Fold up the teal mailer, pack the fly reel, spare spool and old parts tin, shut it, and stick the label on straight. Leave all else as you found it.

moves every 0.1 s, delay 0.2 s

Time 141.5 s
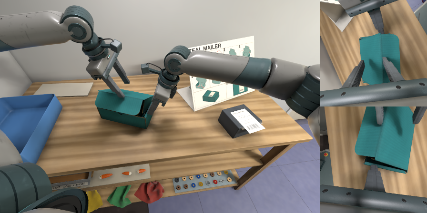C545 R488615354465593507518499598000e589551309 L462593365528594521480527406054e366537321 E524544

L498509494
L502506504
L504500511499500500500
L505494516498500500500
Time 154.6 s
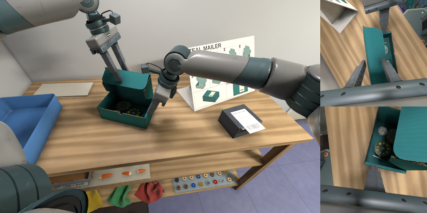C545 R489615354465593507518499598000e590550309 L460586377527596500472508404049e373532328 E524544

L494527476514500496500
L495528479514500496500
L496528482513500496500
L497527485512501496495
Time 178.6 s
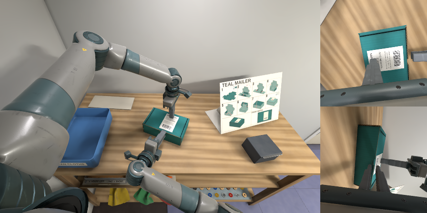C545 R505659360540531587513405528014e555646262 L517659387506600501458503409000e445550361 E524544

L486503467
L483503462
L483503460
L484503460e470510497
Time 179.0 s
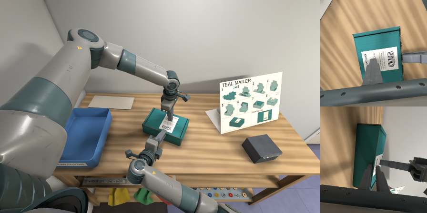C545 R505659361539531587513405528014e555646261 L513659379506600502458504409000e440548361 E524544

L485503464
L490503473
R501500499 L494501484
R499499494 L498494492
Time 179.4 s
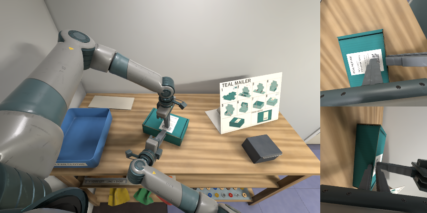C545 R505660361539531587513405528014e555646261 L509660369506600501458504409000e434550360 E524544

R497498489e493498505 L500486497
R496499489e493498506 L501485499
L501489499
hold
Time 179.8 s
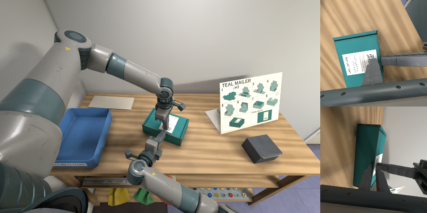C545 R504659359539531587513405528014e555646261 L508657367506600501458503409000e432548360 E524544

R500500498
hold
hold
R499490495500500500506 L500481507500500499531
R498481492500500500515 L498463517499500497540
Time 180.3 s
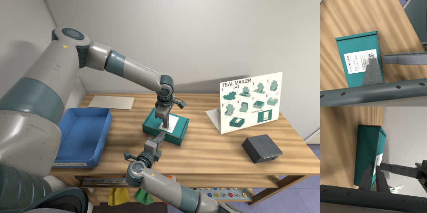C545 R504659358539531587513405528014e556646262 L508656367506600501458503409000e432548360 E524544

R497472491e490494508 L491455531497500494529e464485491
R497469492500500500510e490493510 L483460541494500491510e455494489
R498468494e490491513 L476470549492500488500e452505488
R499467496500500500511e490491513 L471477553491500486510e453515488
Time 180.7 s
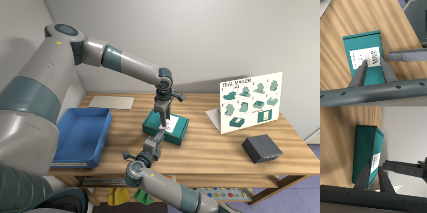C545 R503655357539531587513405528029e555646262 L507648371509600500458503409041e428544359 E524544

R501467498e490490514 L469481555491500485500e459520489
R502468499e489490514 L470483552492500485500e469522491
R502477499 L478488538495500489500
L488493521
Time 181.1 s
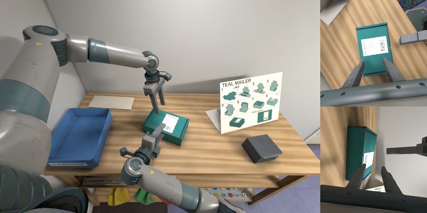C545 R503643356539531587513405528050e555643266 L498638390524597489458500409060e414547355 E524544

R501495499 L496497507
hold
hold
hold
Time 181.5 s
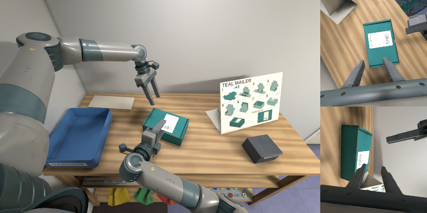C545 R503639356539531587513405528050e555642267 L494636397531594486458500409060e411549354 E524544

hold
hold
hold
hold
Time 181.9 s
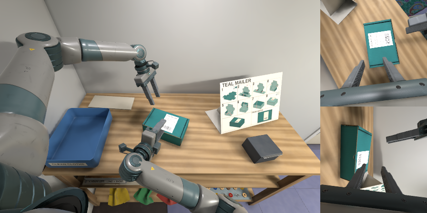C545 R503638356539531587513405528050e555642267 L494636397531594486458500409060e411549354 E524544

hold
hold
hold
hold
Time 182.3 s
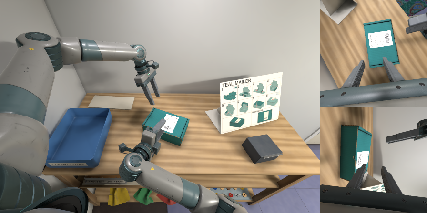C545 R503638356539531587513405528050e555642267 L494636397531594486458500409060e411549354 E524544

done
